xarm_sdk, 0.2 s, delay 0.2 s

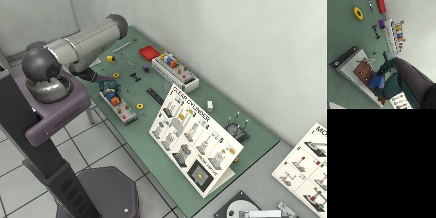R 386 106 64, -12 -55 -83, 97 -23 2, 45, tips 16 13 124, 24 73 126, 6 73 126, -10 42 56, -22 42 50. Base. Camera -189 -688 1009, 52 40 -75, 61 -79 0
arm.set_servo_cartesian([386.1, 106.5, 64.0, 178.9, 34.2, 76.1])
arm.set_gripper_position(394)
arm.move_thumb(15.5, 13.2, 124.3)
arm.move_index(23.8, 73.0, 125.5)
arm.move_middle(6.4, 72.6, 125.5)
arm.move_ring(-10.0, 42.3, 56.0)
arm.move_little(-21.9, 41.9, 50.5)
base.move(0.0, 0.0, 0.0)

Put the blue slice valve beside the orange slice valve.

arm.set_servo_cartesian([386.4, 106.5, 56.3, 178.9, 34.2, 76.1])
arm.set_gripper_position(266)
arm.move_thumb(16.4, 35.9, 120.4)
arm.move_index(22.7, 62.2, 123.5)
arm.move_middle(5.4, 60.8, 122.2)
arm.move_ring(-10.5, 41.7, 56.8)
arm.move_little(-21.2, 41.1, 50.8)
